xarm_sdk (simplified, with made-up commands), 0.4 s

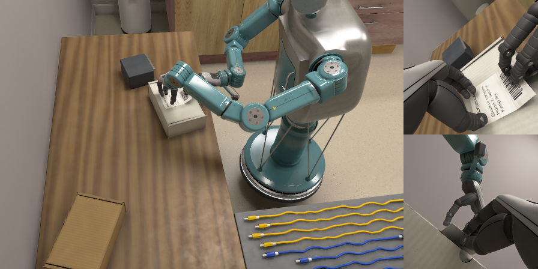R 564 58 876, 86 21 -47, 46 11 88, 0, tips 15 40 124, 21 51 125, 4 52 125. L 643 83 882, 1 5 -100, -40 92 4, 40, tips 15 -19 124, 21 -75 125, 4 -75 126. Base. Camera 732 1087 1940, -14 -60 -79, -99 15 6
right.set_servo_cartesian([564.1, 57.6, 875.6, 118.1, 0.0, 103.9])
right.set_gripper_position(0)
right.move_thumb(15.0, 40.4, 123.7)
right.move_index(21.1, 51.2, 125.1)
right.move_middle(3.9, 51.8, 124.9)
left.set_servo_cartesian([643.4, 82.7, 882.2, 177.8, 1.7, -156.4])
left.set_gripper_position(357)
left.move_thumb(15.3, -19.3, 124.0)
left.move_index(20.8, -74.6, 125.0)
left.move_middle(4.3, -74.7, 125.5)
base.move(0.0, 0.0, 0.0)

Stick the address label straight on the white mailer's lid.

right.set_servo_cartesian([564.1, 57.6, 874.6, 118.1, 0.0, 104.0])
right.move_thumb(15.3, 48.9, 120.8)
right.move_index(20.3, 43.5, 122.0)
right.move_middle(4.2, 48.6, 123.5)
left.set_servo_cartesian([644.9, 77.6, 858.2, 178.1, 1.9, -156.4])
left.set_gripper_position(358)
left.move_thumb(15.4, -19.2, 123.9)
left.move_index(20.8, -74.7, 125.0)
left.move_middle(4.3, -74.6, 125.6)
